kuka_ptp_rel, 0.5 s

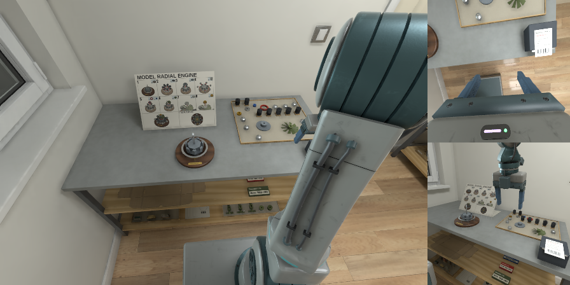R joints 8 12 -32 118 21 43 -50, 435 -238 270, 23 -1 -97, -4 -100 0, 83. Torso joints 518. Base. Head -5 48. Camera 2 143 768, 67 -6 -74, -9 -100 0

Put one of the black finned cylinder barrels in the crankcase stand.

PTP_REL {A1 5.87, A2 14.55, A3 10.92, A4 -11.30, A5 19.11, A6 -10.65, A7 -7.93}
GRIP(66.8)
